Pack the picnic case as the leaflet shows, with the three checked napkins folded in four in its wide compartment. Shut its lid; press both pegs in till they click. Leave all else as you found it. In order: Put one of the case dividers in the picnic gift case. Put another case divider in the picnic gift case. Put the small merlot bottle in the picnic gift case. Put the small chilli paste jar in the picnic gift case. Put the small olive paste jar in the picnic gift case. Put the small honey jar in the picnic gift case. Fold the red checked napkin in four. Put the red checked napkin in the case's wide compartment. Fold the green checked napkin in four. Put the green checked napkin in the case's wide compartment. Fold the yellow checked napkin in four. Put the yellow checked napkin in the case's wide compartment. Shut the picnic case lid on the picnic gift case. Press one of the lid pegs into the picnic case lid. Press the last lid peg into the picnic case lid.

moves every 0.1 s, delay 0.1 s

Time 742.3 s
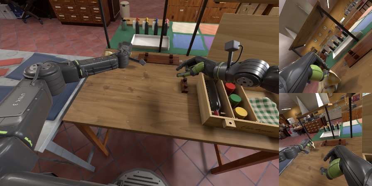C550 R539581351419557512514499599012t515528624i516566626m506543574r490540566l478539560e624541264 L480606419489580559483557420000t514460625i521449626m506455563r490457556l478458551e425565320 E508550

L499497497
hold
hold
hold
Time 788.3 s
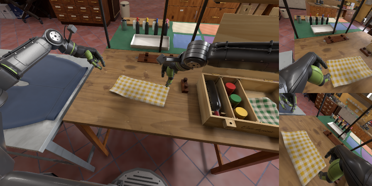C550 R527598357491600498478500598032t515515624i515580626m506544575r490540566l479539560e600532292 L449599380559574467473479406008t515470624i515437625m506457574r490460566l479461559e391563300 E508550

R480504506501482499500
R481505506501482499500
R482506506501482499500
R482506506501483499500
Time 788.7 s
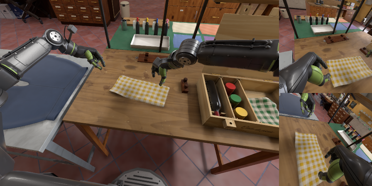C550 R518600360494600497453500588033t515514624i515580626m506544575r490540566l479539560e594534296 L449599379559574467473479406008t515470624i515437625m506457574r490460566l479461559e391563300 E508550

R483506506501483499500
R483507505501482499500
R483507505501482500500
R484508505502482500500
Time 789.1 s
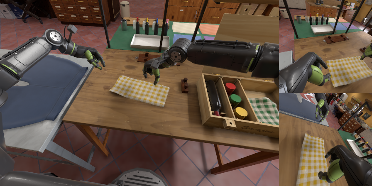C550 R510604363497600497431500573033t515514624i515580626m506544575r490540566l479539560e588540300 L449599379559574467473479406008t515470624i515437625m506457574r490460566l479461559e391563300 E508550

R485510505502482499500
R485511505502482499500
R486512505501482499500
R488513504501482499500
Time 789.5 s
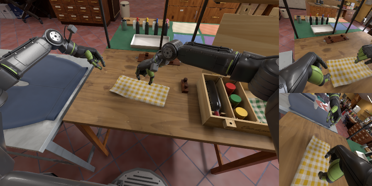C550 R503609366499600498414500552033t515514624i515580626m506544575r490540566l479539560e581550304 L449599379559574467473479406008t515470624i515437625m506457574r490460566l479461559e391563300 E508550

R490516502502483500500
R492519500502486500500
R495521499501492500500e486513502
R497520499
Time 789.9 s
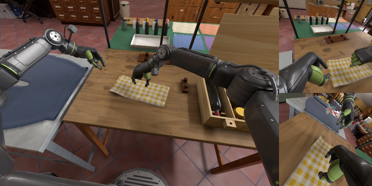C550 R498616367499600500405499531033t515514624i515580626m506544575r490540566l479539560e573559306 L449599379559574467473479406008t515470624i515437625m506457574r490460566l479461559e391563300 E508550

R498516499
R500512499
R501506499
hold
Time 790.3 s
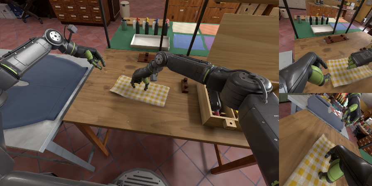C550 R498624367499600500405500530033t515514624i515580626m506544575r490540566l479539560e570563306 L449599379559574467473479406008t515470624i515437625m506457574r490460566l479461559e391563300 E508550

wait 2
R501500499
R501501499
R500502498
R500501498
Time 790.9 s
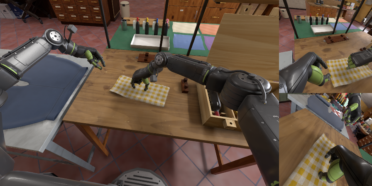C550 R497624368499600500405499530033t515514624i515580626m506544575r490540566l479539560e570563306 L449599379559574467473479406008t515470624i515437625m506457574r490460566l479461559e391563300 E508550

R501501498
R501501499
R501502499
R500502499
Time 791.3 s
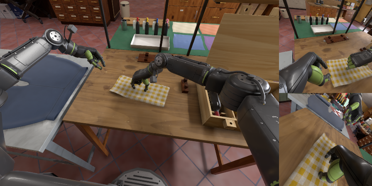C550 R497625368499600500405499530033t515514624i515580626m506544575r490540566l479539560e570564306 L449599379559574467473479406008t515470624i515437625m506457574r490460566l479461559e391563300 E508550

R501501499
R501502498
R501499499
hold
hold
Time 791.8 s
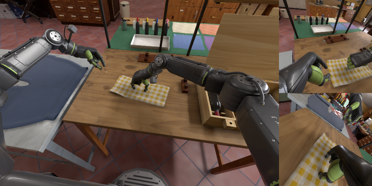C550 R497626368499600500405499530033t515514624i515579626m506544575r490540566l479539560e570565306 L449599379559574467473479406008t515470624i515437625m506457574r490460566l479461559e391563300 E508550

Ri500500499
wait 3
R501501498
R501502498i500500501
R501504498
hold
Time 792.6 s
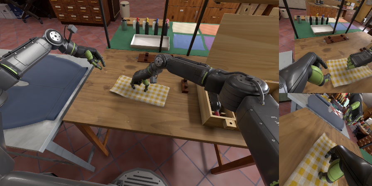C550 R497626368499600500405499530033t515514624i515580625m506544575r490540566l479539560e570565306 L449599379559574467473479406008t515470624i515437625m506457574r490460566l479461559e391563300 E508550

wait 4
Rt501501500
hold
hold
Rt500505500i500495500
hold
hold
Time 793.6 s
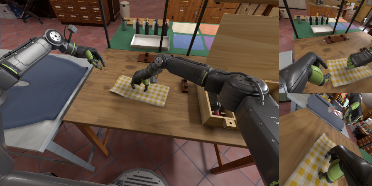C550 R497626368499600500405499530033t515514624i515579626m506544575r490540566l479539560e569565306 L449599380559574467473479406008t515470624i515437625m506457574r490460566l479461559e391563300 E508550

R502504498t500505500i500495500
Ri500495500
R502503498t500499500i500494500
Ri500494500
Ri500494500
